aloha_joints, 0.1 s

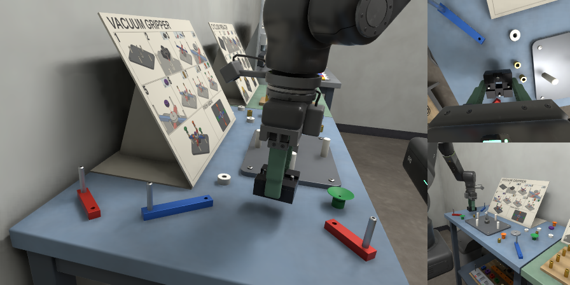R joints -45 43 90 0 47 49, 449 299 53, 0 1 -100, -7 -100 -1, 56. Torso joints 469. Camera 426 703 257, 27 -89 -36, -95 -31 5
[-0.786, 0.742, 1.579, 0.004, 0.813, 0.854, 0.51, 0.469]

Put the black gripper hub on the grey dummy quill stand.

[-0.719, 0.657, 1.648, 0.004, 0.831, 0.760, 0.42, 0.469]
